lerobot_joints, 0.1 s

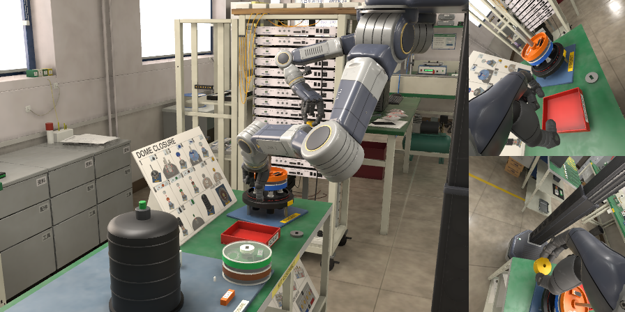R joints 54 86 -105 66 111 -107 -149, 410 -363 287, 0 0 -100, -95 32 0, 24, tips 15 25 124, 23 64 125, 6 64 126, -10 43 56, -22 42 51. L joints 73 45 -109 96 74 -48 -51, 399 114 154, 5 -8 -100, -33 94 -10, 28, tips 16 -17 107, 16 -76 108, 6 -44 74, -10 -40 65, -22 -39 59. Torso joints 770. Base. Camera -111 1341 611, 42 -87 -25, -90 -44 0
{"right_j1.pos": 54.1, "right_j2.pos": 86.0, "right_j3.pos": -104.8, "right_j4.pos": 65.7, "right_j5.pos": 111.1, "right_j6.pos": -107.0, "right_j7.pos": -149.1, "right_grip.pos": 25, "right_thumb_x.pos": 15.1, "right_thumb_y.pos": 25.3, "right_thumb_z.pos": 124.3, "right_index_x.pos": 23.4, "right_index_y.pos": 64.1, "right_index_z.pos": 125.3, "right_middle_x.pos": 6.0, "right_middle_y.pos": 63.8, "right_middle_z.pos": 125.5, "right_ring_x.pos": -10.5, "right_ring_y.pos": 43.1, "right_ring_z.pos": 56.1, "right_little_x.pos": -21.9, "right_little_y.pos": 41.9, "right_little_z.pos": 50.9, "left_j1.pos": 73.4, "left_j2.pos": 45.0, "left_j3.pos": -109.0, "left_j4.pos": 95.9, "left_j5.pos": 73.6, "left_j6.pos": -48.4, "left_j7.pos": -50.5, "left_grip.pos": 29, "left_thumb_x.pos": 16.3, "left_thumb_y.pos": -17.4, "left_thumb_z.pos": 106.8, "left_index_x.pos": 16.1, "left_index_y.pos": -76.1, "left_index_z.pos": 107.5, "left_middle_x.pos": 6.3, "left_middle_y.pos": -43.7, "left_middle_z.pos": 74.2, "left_ring_x.pos": -9.6, "left_ring_y.pos": -40.4, "left_ring_z.pos": 65.5, "left_little_x.pos": -21.7, "left_little_y.pos": -39.3, "left_little_z.pos": 59.2, "t1.pos": 769.8, "forward.pos": 0.0, "left.pos": 0.0, "turn_left.pos": 0.0}

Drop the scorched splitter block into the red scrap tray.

{"right_j1.pos": 54.1, "right_j2.pos": 86.0, "right_j3.pos": -104.8, "right_j4.pos": 65.6, "right_j5.pos": 111.1, "right_j6.pos": -107.0, "right_j7.pos": -149.2, "right_grip.pos": 9, "right_thumb_x.pos": 17.0, "right_thumb_y.pos": 42.3, "right_thumb_z.pos": 120.1, "right_index_x.pos": 21.9, "right_index_y.pos": 54.0, "right_index_z.pos": 122.3, "right_middle_x.pos": 5.8, "right_middle_y.pos": 57.0, "right_middle_z.pos": 122.7, "right_ring_x.pos": -10.7, "right_ring_y.pos": 43.4, "right_ring_z.pos": 56.0, "right_little_x.pos": -21.4, "right_little_y.pos": 41.9, "right_little_z.pos": 50.8, "left_j1.pos": 64.9, "left_j2.pos": 43.4, "left_j3.pos": -106.8, "left_j4.pos": 97.4, "left_j5.pos": 66.2, "left_j6.pos": -46.4, "left_j7.pos": -48.6, "left_grip.pos": 29, "left_thumb_x.pos": 16.3, "left_thumb_y.pos": -16.8, "left_thumb_z.pos": 106.8, "left_index_x.pos": 15.9, "left_index_y.pos": -75.9, "left_index_z.pos": 107.5, "left_middle_x.pos": 6.3, "left_middle_y.pos": -43.7, "left_middle_z.pos": 74.3, "left_ring_x.pos": -9.6, "left_ring_y.pos": -40.5, "left_ring_z.pos": 64.9, "left_little_x.pos": -21.5, "left_little_y.pos": -38.9, "left_little_z.pos": 59.4, "t1.pos": 769.8, "forward.pos": 0.1, "left.pos": -0.1, "turn_left.pos": 0.0}
